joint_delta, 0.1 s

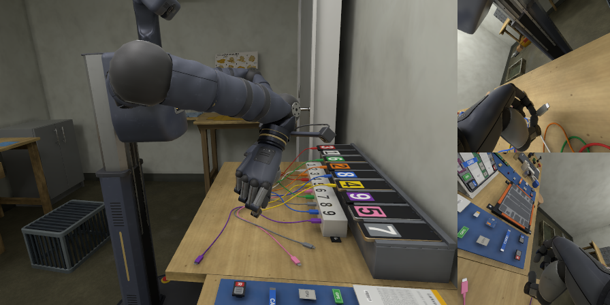R joints 103 66 -118 113 -98 111 -29, 384 -413 148, -18 7 -98, -34 -94 0, 9, tips 18 30 106, 18 64 107, 6 43 74, -10 40 66, -22 39 60. L joints 88 31 -116 103 -55 55 74, 377 52 57, 9 -17 -98, 89 45 0, 0, tips 18 -38 107, 19 -51 108, 7 -45 63, -10 -43 56, -22 -42 51. Torso joints 707. Base. Camera 388 -951 432, -11 96 -28, 99 10 -5

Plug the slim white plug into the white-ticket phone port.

R500500500501500500501500t500500500i500500500m500499500r500500500l501500500 L502494514463510616372500t503479485i505519485m500500500r500500500l500500500
